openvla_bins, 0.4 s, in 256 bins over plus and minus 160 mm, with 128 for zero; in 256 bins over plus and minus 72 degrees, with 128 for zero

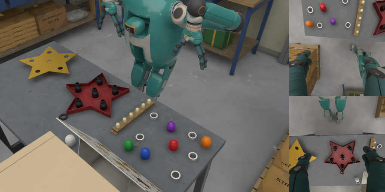R -173 -345 1351, -2 75 66, 77 43 -47, 126, tips 0 -75 146, 12 74 147, -12 74 147. L 194 -161 1155, -1 75 66, -77 -43 47, 126, tips 0 75 145, 12 -74 147, -12 -74 147. Base. Camera 948, 1 -75 -66

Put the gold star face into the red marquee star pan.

128 128 128 128 128 128 255 128 128 128 128 128 128 128 128 128 128 128 128 128 128 128 255 128 128 128 128 128 128 128 128 128 192 90 126
